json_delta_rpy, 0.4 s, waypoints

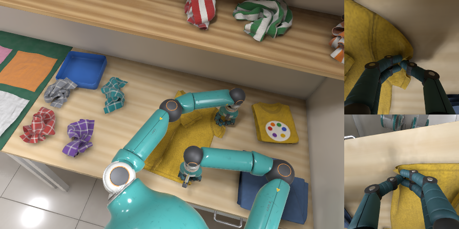R 309 50 808, 0 -6 -100, -27 96 -6, 0, tips 0 -4 142, 12 5 144, -12 5 144. L 655 62 795, -1 3 -100, 25 -97 -3, 0, tips 0 6 142, 12 -6 144, -12 -7 144. Base. Camera -34 -21 1842, 47 26 -84, 56 -83 6

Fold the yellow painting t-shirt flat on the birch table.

{"right": {"position": {"x": 0.3, "y": -0.1, "z": -0.2}, "thumb": {"thumb_x": 0.0, "thumb_y": 20.8, "thumb_z": -13.1}, "index": {"index_x": 0.0, "index_y": -16.5, "index_z": -8.3}, "middle": {"middle_x": 0.0, "middle_y": -16.6, "middle_z": -8.4}}, "left": {"position": {"x": -0.9, "y": 3.0, "z": -4.0}, "rotation": {"roll": -0.1, "pitch": 0.2, "yaw": 0.0}, "thumb": {"thumb_x": 0.0, "thumb_y": -21.2, "thumb_z": -13.0}, "index": {"index_x": 0.0, "index_y": 16.2, "index_z": -8.1}, "middle": {"middle_x": 0.0, "middle_y": 18.1, "middle_z": -9.0}}, "base": {"forward": -0.2, "left": 0.3, "turn_left": 0.0}}
